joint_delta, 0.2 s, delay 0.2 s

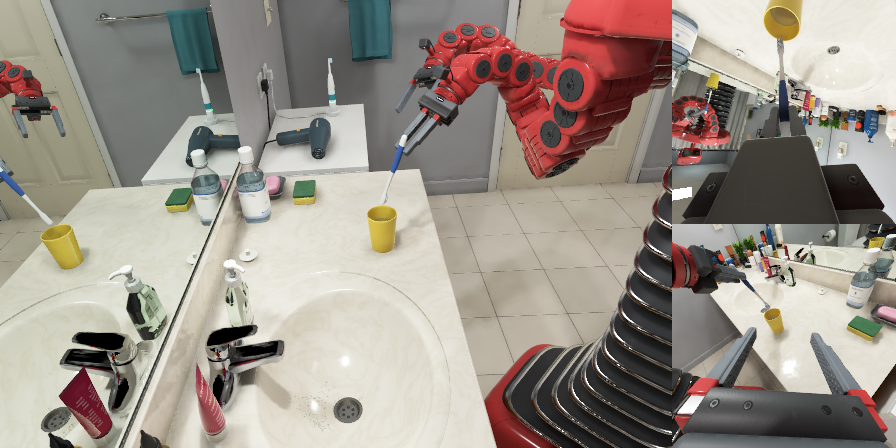R joints 49 23 -33 9 47 -35 129, 591 87 1088, -17 89 -43, 95 5 -29, 80. L joints -24 14 -21 35 -126 -32 -147, 439 307 1094, 15 82 -55, -96 0 -27, 14. Torso joints 667. Camera -167 1050 1543, 63 -54 -56, -69 -72 -8

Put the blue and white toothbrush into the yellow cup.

L503450492503580505624496
